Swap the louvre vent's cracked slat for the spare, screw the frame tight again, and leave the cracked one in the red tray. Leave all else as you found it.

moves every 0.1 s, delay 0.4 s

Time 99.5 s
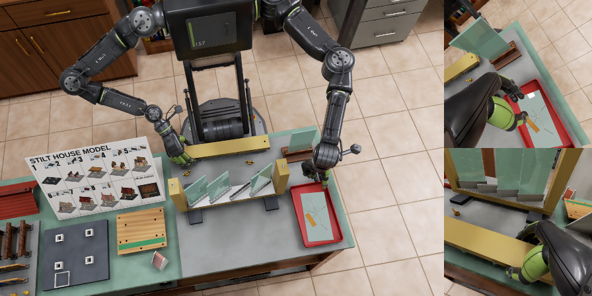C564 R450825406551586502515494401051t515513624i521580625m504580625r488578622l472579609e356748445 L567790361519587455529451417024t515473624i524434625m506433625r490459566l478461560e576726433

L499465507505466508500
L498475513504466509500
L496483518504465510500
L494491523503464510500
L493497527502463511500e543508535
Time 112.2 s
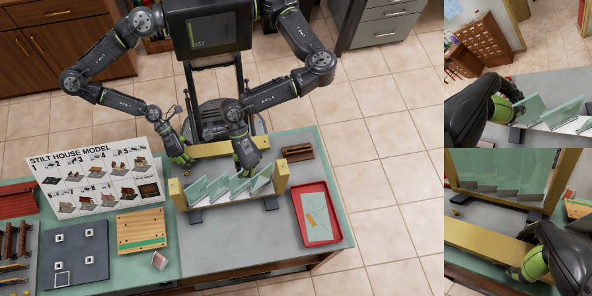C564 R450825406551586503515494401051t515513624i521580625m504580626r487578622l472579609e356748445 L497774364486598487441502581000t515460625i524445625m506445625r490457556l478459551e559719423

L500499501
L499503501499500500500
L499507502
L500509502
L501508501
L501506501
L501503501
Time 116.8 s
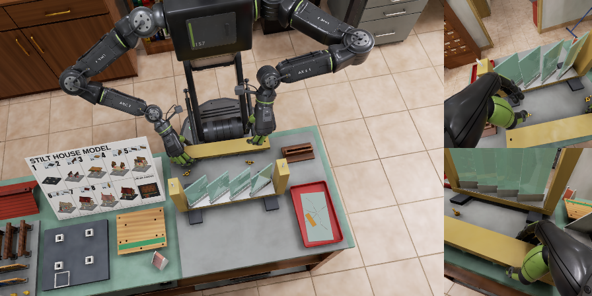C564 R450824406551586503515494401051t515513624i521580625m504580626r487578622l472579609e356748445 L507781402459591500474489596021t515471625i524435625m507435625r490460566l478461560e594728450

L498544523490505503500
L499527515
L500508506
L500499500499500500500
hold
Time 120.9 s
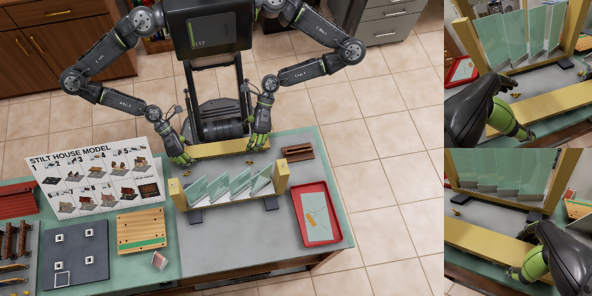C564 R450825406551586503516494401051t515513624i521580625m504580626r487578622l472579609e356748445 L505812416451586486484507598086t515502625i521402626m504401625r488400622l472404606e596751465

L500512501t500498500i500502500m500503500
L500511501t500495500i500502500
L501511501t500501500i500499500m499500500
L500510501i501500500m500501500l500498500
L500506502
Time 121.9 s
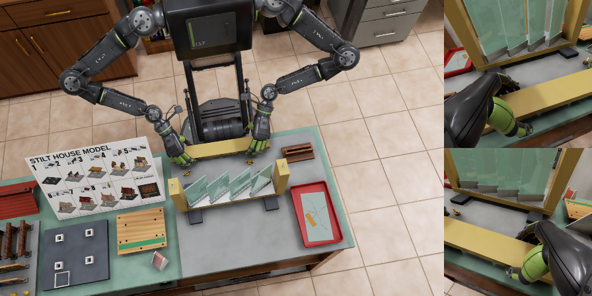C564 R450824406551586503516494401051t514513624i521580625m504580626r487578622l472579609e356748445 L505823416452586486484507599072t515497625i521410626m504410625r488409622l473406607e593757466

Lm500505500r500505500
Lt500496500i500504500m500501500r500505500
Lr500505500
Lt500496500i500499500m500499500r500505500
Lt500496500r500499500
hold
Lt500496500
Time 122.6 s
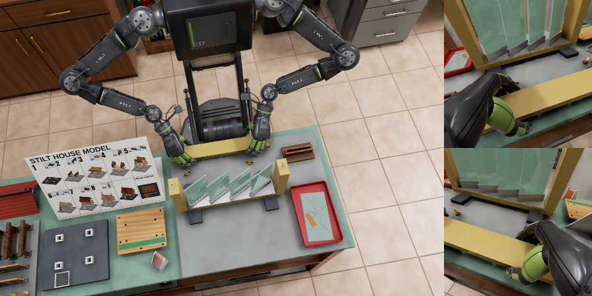C564 R450824406551586503516494401051t514513624i521579625m504579626r487578622l473579609e356748445 L505823416451586486484507599063t515492625i521414626m504414625r488415622l473406607e593757466

Li500499500
Lt500497500
Lt499497500
Lt500494499i500503500m500502500r500501500l500501500
Lt501474494i500514499m500508499r500503500l500502501
Lt504458486i499523498m500513498r500506499l499504501
Lt505453481i499524496m500513497r500507499
R500497501 L500498500t505452480i499527495m500516497r500507499l499506502
R500492501 L500493500i500528495m500517497l500506502
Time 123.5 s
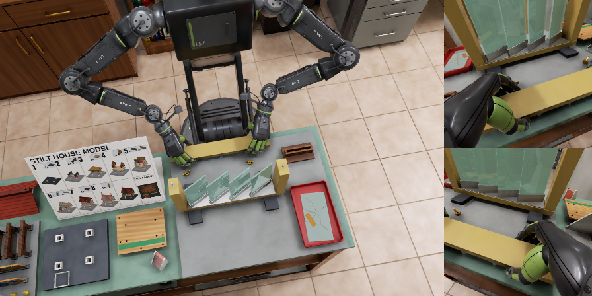C564 R450824406551586503516494402051t514513624i521579625m504579626r487578622l473579609e356748445 L505824416451586486484507599054t515484624i521415626m504415625r488415622l473407608e593757466

R500485501t504551480 L501485500r500508499
R499476502 L501475500t505452479l501503501e505487497
R500469502 L501468500e505484495
R500463498 L501462497e505482495
R501459494 L502459493e505479494
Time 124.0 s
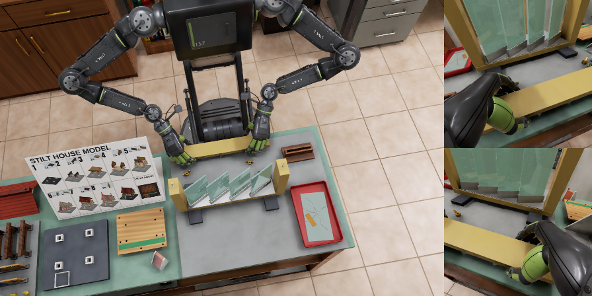C564 R450822406551586503516494401051t514513624i521579625m504580626r487578622l473579609e356747445 L504821416451586487485507599051t515483625i521416625m504416625r487416621l473411609e594756466

R502456487 L503456486e505476492
R504455481 L504454481e504472490
R504454479 L504453478500498501500t505451479i499526495m501515497l500503501
R504453478 L504453478
R504455480e502479491 L504455479
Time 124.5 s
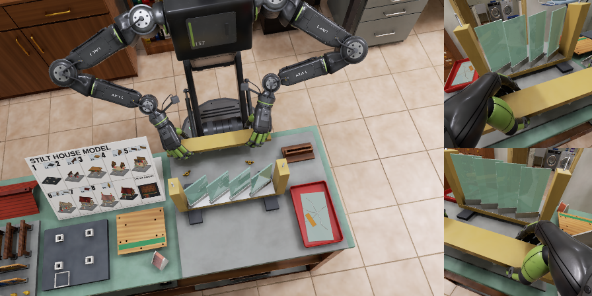C564 R450801402551586502516493401051t514513624i521579625m504580626r487578622l473579609e352736445 L505801413451586487485507599051t515483624i521417626m504417625r487417621l473409609e597745463

R504456481e504481490 L504455480
R503457481 L504457481
R504460482 L504459481
R505466479 L505464478e497477493
R506473475t505551480l500496501 L506471474
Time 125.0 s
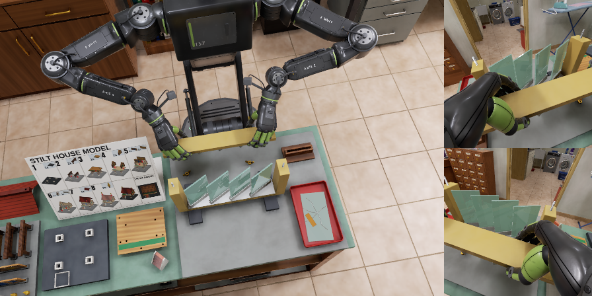C564 R452777390550586502516493401051t514513624i521579625m504580626r487578622l473579609e353726441 L507777401451586487485506599051t515483624i521417625m504417625r487417621l473408608e599729459

R507481470 L507480469
R508488467 L509488466m500515497r501507500l500503501
R510494464t505551480l500498500 L510494463499498501500
R510498462e520496477 L511497463499497501500e496502492
R509500466500500500500 L510499467e491496488
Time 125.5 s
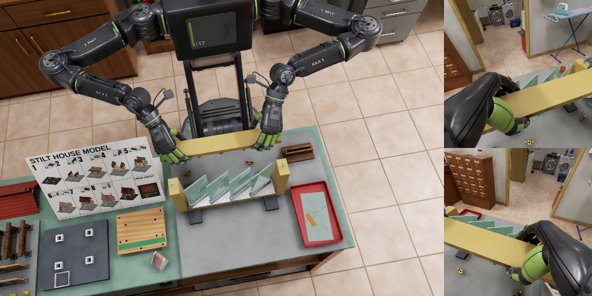C564 R455761377550586502516494401051t514513624i521579625m504580626r487578622l472579609e357720434 L510761387451586487485506599051t515483624i521417625m504417625r487417621l473408608e597719455

R507502473 L508500473e492497489
R504505485 L505503484
R501508496 L502507495499498500500
R500506501 L501505500
hold
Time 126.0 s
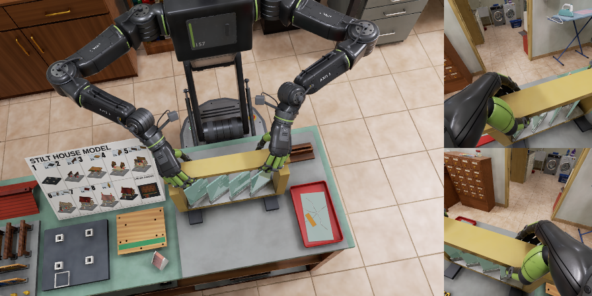C564 R460760357550586503516494402051t515513624i521579625m504580626r487578622l472579609e367719423 L515760368451586487484506599051t515483624i521417625m504417625r488417622l473408608e593718449

hold
R500501502501500500500 L500498502500497500500
R500503501502500500500 L500499503501497499500
R499503501 L500500502
R499502502 L501501501
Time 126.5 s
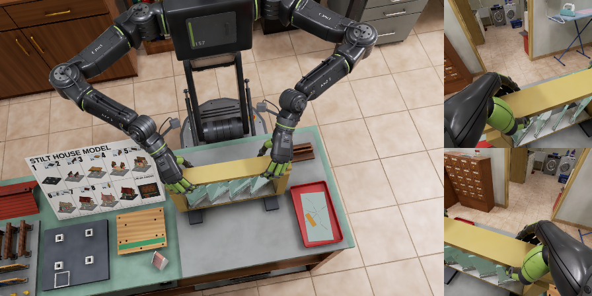C564 R460762356550586502516493402051t515513624i521579625m504580626r487578622l472579609e368719422 L515763366451586487484506599051t514483624i521417625m504417625r488417622l473408608e593719449

R500503502 L501502501
R500503502 L501502501
R500504502 L501503501
R500504502 L501503501
Lt507451479l499503501
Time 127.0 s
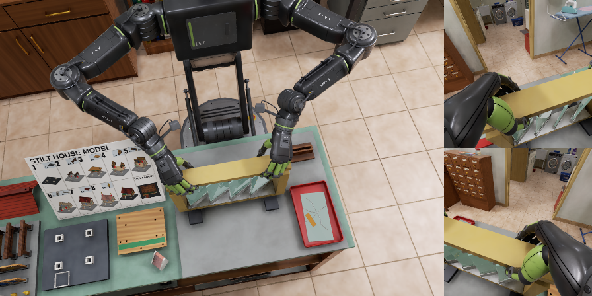C564 R460765356551586504517495402051t514513624i521579625m504580626r487578622l472579609e368720422 L515764367452587487483505598051t514483624i521417625m504417625r488417622l473408608e592719448

L501499501
hold
hold
R500503502 L501502501
R500508502 L501507501
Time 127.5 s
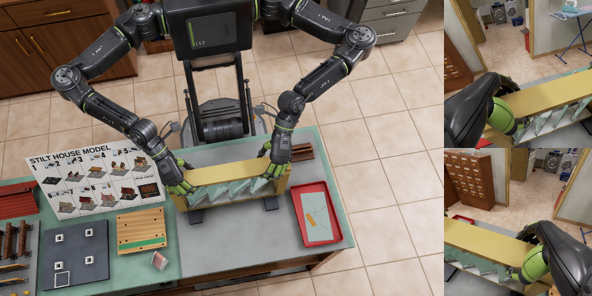C564 R460767356551586504516495402051t514513624i521579625m504580626r487578622l472579609e368721422 L515766367452587487483505598051t514483624i521417625m504417625r488416622l473408608e592721448

R500510502 L501509501
R499509502 L501508501
R499508502 L500507501
R500507502 L501506501
hold
R500501502
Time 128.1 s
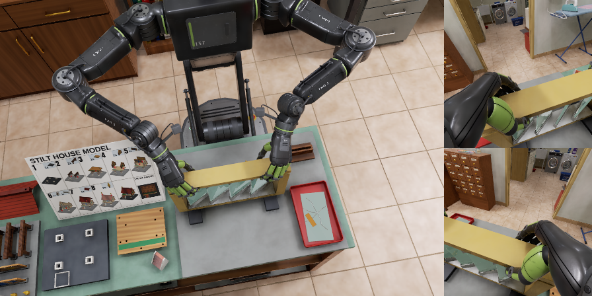C564 R460771356551586504517495402051t515513624i521579625m504580626r487578622l472580609e368723422 L515771367452587487483505598051t515483624i521417625m504417625r488416622l473408608e592723448

hold
hold
R500501502501500500500t502528494i500486498m500492498r500496499l500498500 L501500501500500500500t503473494i499513499m500508499r500504500l500501500
Rt499500500i500499500m500499500r500499500l500500501 L501499501t499500500i500501500m500501500r500501500l500500501
Rt500498500i500502500m500502500r500502500l500502500 Lt500502500i500498500m500498500r500498500l500497499
Rt500496500i500504500m500504500r500504500l500504500 Lt500503500i500496500m500496500r500495500l500496498
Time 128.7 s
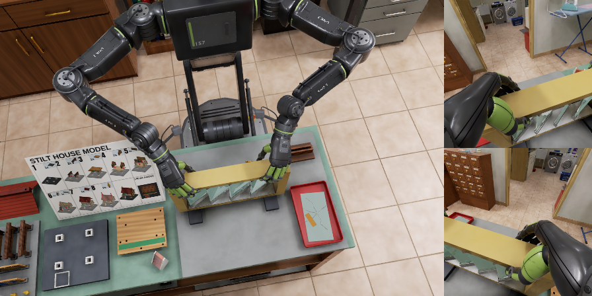C564 R460772356551586504517495402051t515513624i521580625m504580626r487578622l472580609e368724422 L515772367452587487483505598051t515483624i521417625m504417625r488416622l473408608e592724448

Rt500489499i500510500m500510500r500511500l500510499 L500499502500499500500t500512499i500490500m500490500r500489500l499493497
Rt500491500i500511500m500510500r500509500l500509499 Lt500512499i500492500m500493500r500493500l499495498
Rt500497500i500504500m500503500r500504500l501505499 Lt500507500i500499500m500499500r500500499l499495498
Rt500502501i500497500m500498500 Lt500500501i500505500m500505500r500505500l500501500
Rt500504500 Lt500497501r500504500l500505502
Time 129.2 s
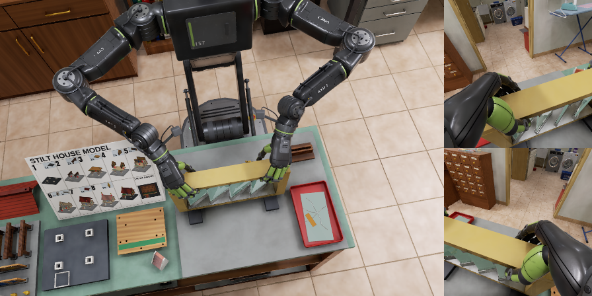C564 R460773356551586505517496402059t515509624i521584625m504583626r487581622l473584609e368724422 L515772367452587487483505598059t515488624i521413626m504413626r488413622l473406607e592724448

Lt500497500l500507503
Ll500506503
Rl499500500
R500498501 Ll500503501
Rl499499500
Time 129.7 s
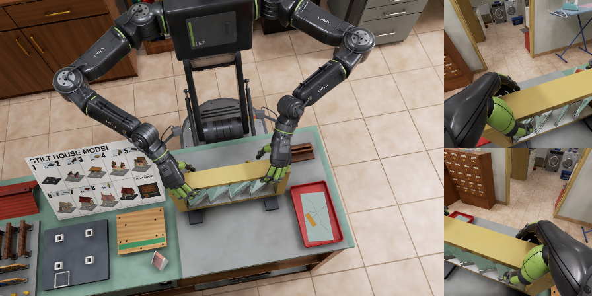C564 R460773356551586505517496402068t515505624i521588626m504588626r487588622l473592608e368724422 L515772367452587487483505598068t515495625i521412626m504412626r488412622l472405607e592724448

R500498501l499500500
Rl500499501 L499499502l500502500
hold
R500498501 L499499503l499501500
R500495502 L499496503
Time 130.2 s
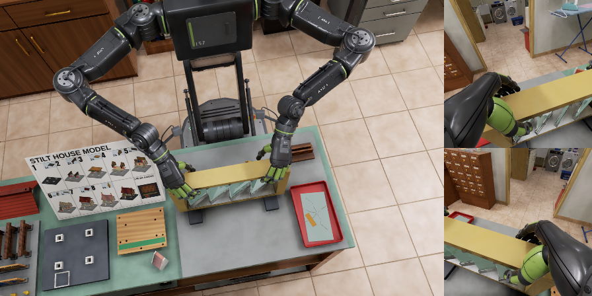C564 R460773356551586505517496402066t515506624i521588626m504588626r487588622l472591608e368724422 L515772366452587487483505598066t515494624i521412626m504413626r488412622l473410609e592724448

R500491502l500499500 L499492503
R500484502 L499484503
R500474502e501498499 L500474503e500486500
R499475511500500502500e496489502 L498475511500499498500l499496499e501483502
R497488530500500506500 L495487529502500495500
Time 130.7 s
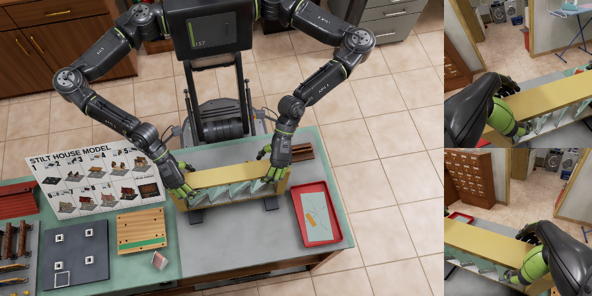C564 R460771356551586505517496401066t515506624i521588626m504588626r487588622l473590609e368723422 L515771366452587488483505598066t515494624i521412626m504413626r488412622l473412610e592723448

R495495542500500509500 L492495542503501493500
R494498546501501510500 L491498545504500492500
R494501543500501510500 L492501542504500491500
R492506538499500511500 L493506537503501490500e496493496
R490514529499500511500 L494514529502501489500e492494491
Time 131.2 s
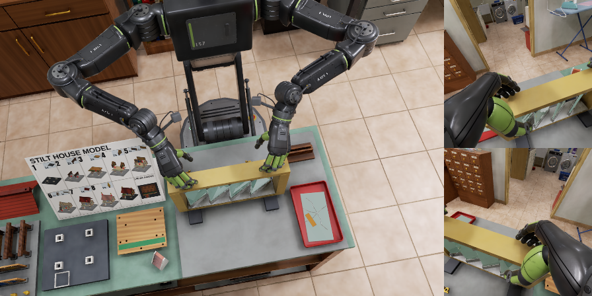C564 R458763367544590504517497401066t515506624i521588626m504588626r487588622l472590609e365719425 L513762377458590490483504599066t515494624i521412626m504413626r488412622l472410609e594717450

R488522518497500511500e499503501 L495523520500500489500
R485531510496501512500e500506499 L497531511499499488500
R484536503494501512500 L498537504498499487500
R484540500494500511500 L499540501498500487500
R485540500494500510500 L499540501498500489500
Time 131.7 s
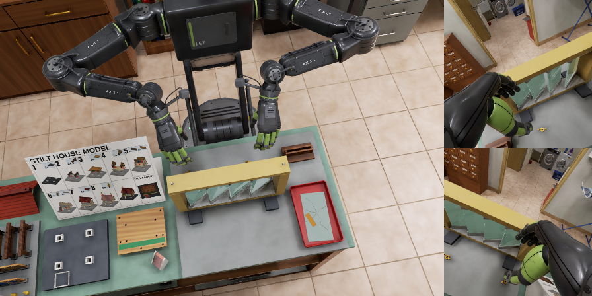C564 R453769384526597501516497401066t515506624i521588626m504588626r487588622l472590609e362719429 L511769395476597493484503599066t515494624i521412626m504413626r488412622l472410609e591715448

R487540500495501508500 L500541501498499491500e482522485
R491540500496501506500 L500541501498499492500e484521487
R494540501497500505500 L500541501498500495500e488523492
R497541501 L500541502499500497500e491525496
R499540501 L501540502e492523498
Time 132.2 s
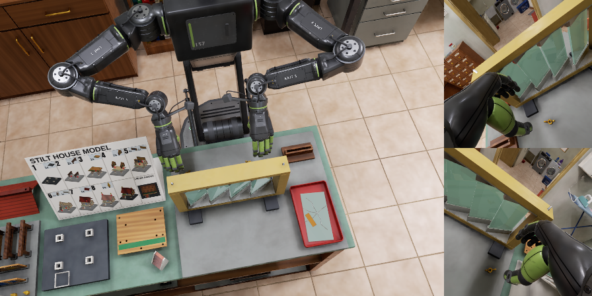C564 R443791384506599490515490402066t515506624i521588626m504588626r487588622l472590609e363727428 L511791396497599489484510598066t515494624i521412626m504413626r488412622l472410609e582725438

R500540501 L501541501e493523500
R501531502 L501532501
R501513501 L500514502
R500501501
L501498501
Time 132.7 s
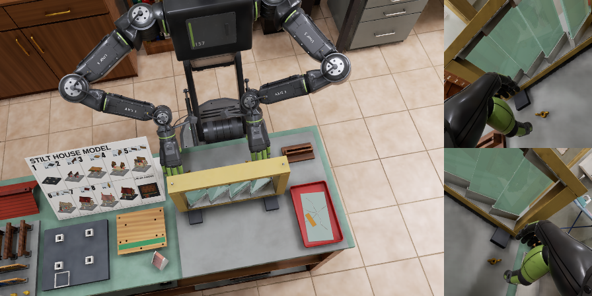C564 R441814383502599488516488402066t515506624i521588626m504588626r487588622l472590609e367738426 L511814395502599488484513598066t515494624i521412626m504413626r488412622l472410609e576738435

hold
R501500500t500513500i500489500m500488500r500488500l500486500 L501500501500498500500t500488500i500511500m500512500r500512500l501511500
R501503500 L501504501500495500500
R501505500t500512500i500489500m500487499r500488500l500489500 L501506502500493501500t500489500i500511500m500513500r500512500l500510499
R500506500t500510500i500488500m500487499r500488500l500488500 L500506502500493501500t500490500i500512500m500513500r500512500l499510500
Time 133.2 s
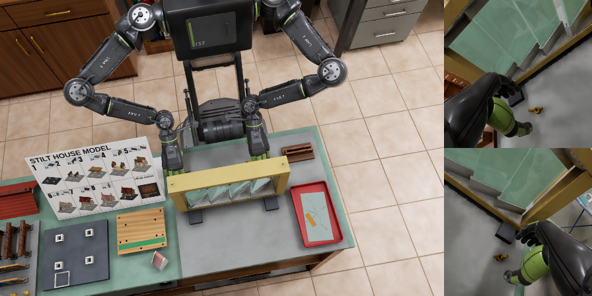C564 R441818384502599488516488402066t515506624i521588626m504588626r487588622l472590609e367740426 L511817396502599488484513598066t515494624i521412626m504413626r488412622l472410609e575741435

R500506501t500509500i500487500m500488500r500488500l500494500 L500507502500495500500t500491500i500513500m500512500r500512500l499512500
R501506501500499501500t500509500i500494500m500495500r500494500l500495500 L500507501500496500500t500490500i500507500m500506500r500506500l500505500
R501507501t500503500i500495500m500496500r501496500l500497500 L501507501t500496500i500505500m500503500r500504500l500505500
R501507501t500503500m500498500 L501507501t500496500
R500507501t501507498i499494498m500497499e503502498 L501507501t500497499i500504499m500502499e497502499
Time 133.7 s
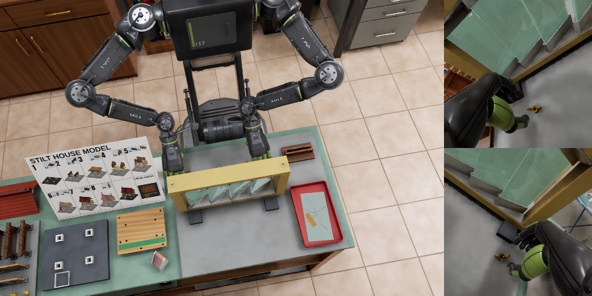C564 R441821383502599488516488402028t515524624i521568626m504567625r487568622l473569609e368741426 L511821396503599488474512596029t515477625i521432626m504434626r488432622l472429609e573745435

R500507501t500502500i500499500m500499500e504502497 L500507502t500498500i500501500m500500499
R500505501i500501500 L500506501
R501502501 Li500499500
hold
hold
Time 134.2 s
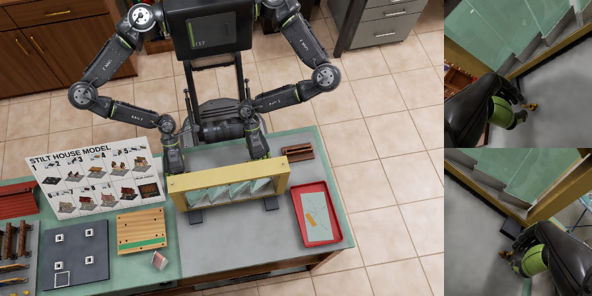C564 R441825383501599488517488402015t516532624i521561625m504563625r488564622l473566609e370743425 L511825396503599488472512595017t515470624i521438625m504437625r488436622l472434609e571747435

hold
Rt500505500i500495500m500495500r500494500l500495500 Lt500494500i500505500m500504500r500506500l500506500
hold
Rt500505500i500495500m500495500r500494500l500495500 Lt500494500i500505500m500504500r500506499l500506500
Rt500505500i500495500m500495500r500494500l500495500 Lt500495500i500505500m500505500r500506499l500506500
Rt500505500i500495500m500495500r500494500l500495500 Lt500495500i500505500r500505500l500506500
Rt500505500i500495500m500494500r500495499l500495500 Lt500495500i500506500m500505500r500505500l500505500
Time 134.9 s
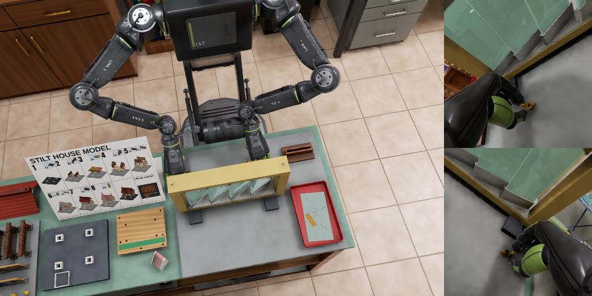C564 R442826383501599488517488402013t515532624i521561625m504560625r488561622l473563609e370744425 L511826396503599488472512595013t515467625i521439626m504438625r488439622l472437609e571748435

Rt500505500i500495500l500495500 Lt500495500i500505500m500505500
Rt500502499i500498499m500500499r500496500l500494500 Lt500499499i500501499m500505500
R500499501t501506498i499496498m500500499 Lt500495498i500504498m500499500r500504500l500504500
Rt501507497 Lt501491497i499507497m500499499
Rt501508497i499495498m500498499r500498500l500498500 Lt502489496i500504498
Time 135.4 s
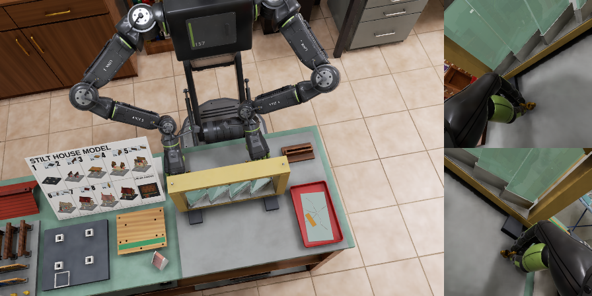C564 R442826383501599488517488402000t515539625i521554626m504552626r488552622l473555609e370744425 L511826396503599488472512595000t515461625i521446626m504445625r488448622l472446609e571748435

R500498501t501506498i500494498m500498500 L500498501t502489497
R501497501 L500497501t503490497
R501495501 L501495501
R501493501 L501494501
R500491501 L501492501
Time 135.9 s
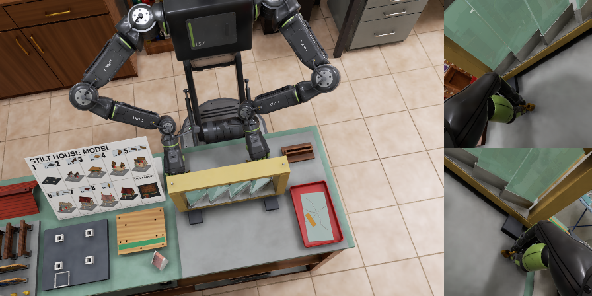C564 R441826383501599488517488402000t514541624i521554626m504551624r488548622l472550609e370743425 L511826396503599488472512595000t514460625i521449626m504447624r488452622l472450610e571748435

R500489501 L500489501
R501486501 L500486501
R501488500 L500487501t505491497
R500493501
hold
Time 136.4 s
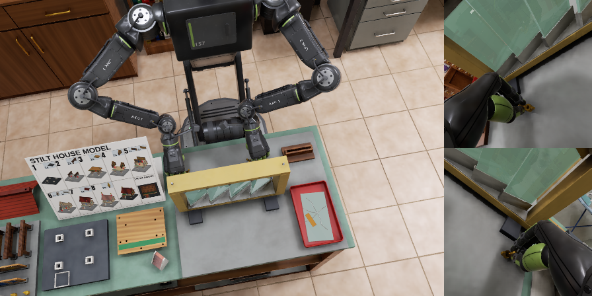C564 R441823383501599488517488402000t514541624i522554626m504550625r488547622l473549609e369742425 L511823396503599488472512595000t513460624i521449626m504447624r488452621l472450609e572746435

hold
Lt506491497i499503498
R501486500t503506499i499494498 L501486501500501500500e502489498
R501463500 L500463501500502500500e507476497
R500447501 L500447500500503500500e511467498
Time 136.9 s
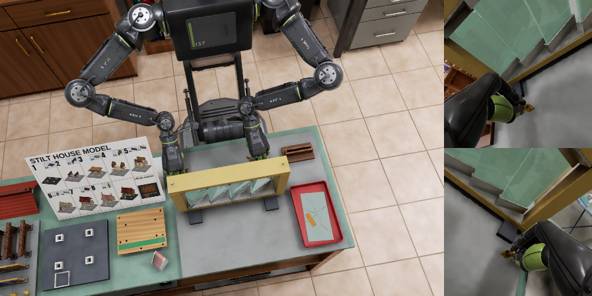C564 R441820383501599488517488402000t514541624i522554626m504550625r488547622l473549609e368740425 L511820396503599488472512595000t513459624i522449626m504447624r488452621l472450609e573745435

R500443502 L500443501500503500500e511466500
R501443502500500499500 L501442501500503500500e510466502
R501443501 L500443501500504500500e509465503
R501444500e495474503 L501444500500504500500e509466505
R501444499e497473503 L501444499500503500500e509466507
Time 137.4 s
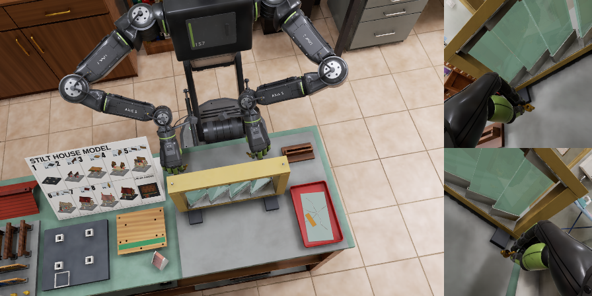C564 R441803383502599488517488402000t515541625i521554626m504550625r488547622l473549609e364731427 L511803396503599488475512596000t513460624i521449626m504447624r488452621l472450609e577732434

R500448495e499476503 L505448496500503500500
R499455489e499481502 L510455491501503500500
R499462481 L517462483
R499470472 L523470475500501500500
R498480464 L530480468
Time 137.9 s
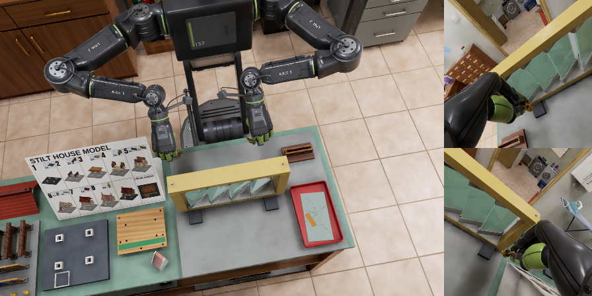C564 R441773382503599488516487402000t515541625i521554626m504550625r488547622l473549609e361717430 L512773395502599487481513597000t513460624i521449626m504447624r488452621l472450609e582714438

R497487457 L536487462499501500500
R497492455e512496488 L538492460
R498496458e515496486 L536496462
R498499468 L528499471
R499504482 L516504484
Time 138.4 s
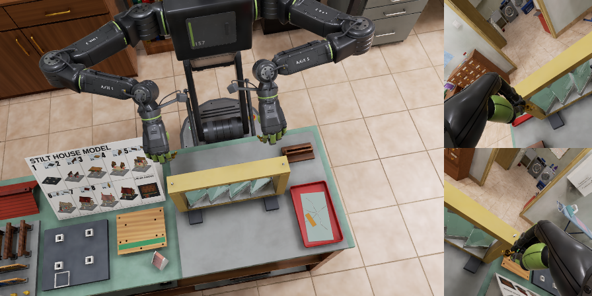C564 R440757368502599488516488402000t515541625i521554626m504550625r488547622l473549609e364712427 L523757382502599489484512598000t513460624i521449626m504447624r488452621l472450609e589709446

R500507495 L505508495
R501509502 L499509501
R502508504 L497507503
L498504503
hold
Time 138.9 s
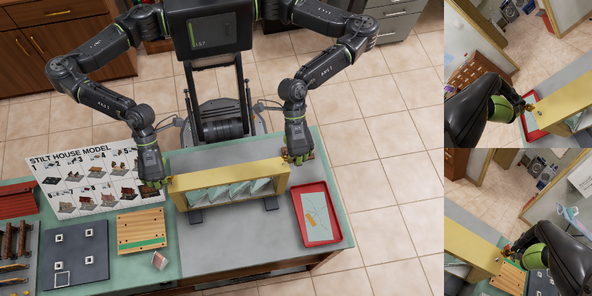C564 R439757350502599488516488402000t515541625i521554626m504550625r488547622l473549609e369712422 L537757366502599488485512598000t513460624i521449626m504447624r488452621l472450609e591711448

hold
hold
R498502501500501500500 L500502502
R496505501 L500505503500499500500
R497506502 L499506503e499498499
